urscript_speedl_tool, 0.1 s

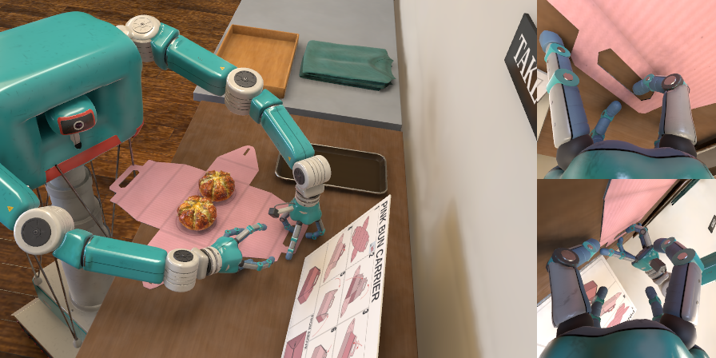R 40 911 799, 73 29 62, 23 -96 18, 92, tips 0 -53 123, 53 0 123, 0 53 123, -53 0 123. L 160 976 901, 0 100 -1, -93 0 38, 27, tips 0 20 111, 91 0 113, 0 -20 111, -95 0 110. Base. Camera 975, 5 66 75, 100 -8 0

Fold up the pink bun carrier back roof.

speedl(in_tool([0.000, 0.000, 0.000, 0.00, 0.00, 0.00]), a=5) # right
rq_move(69) # right
set_thumb([0.000, 0.000, 0.000]) # right
set_index([0.000, 0.000, 0.000]) # right
set_middle([0.000, 0.000, 0.000]) # right
set_ring([0.000, 0.000, 0.000]) # right
speedl(in_tool([0.002, -0.009, 0.023, 0.00, 0.00, 0.00]), a=5) # left
rq_move(200) # left
set_thumb([0.000, 0.000, 0.000]) # left
set_index([0.000, 0.000, 0.000]) # left
set_middle([0.000, 0.000, 0.000]) # left
set_ring([0.000, 0.000, 0.000]) # left
set_base([0.000, 0.000, 0.00])
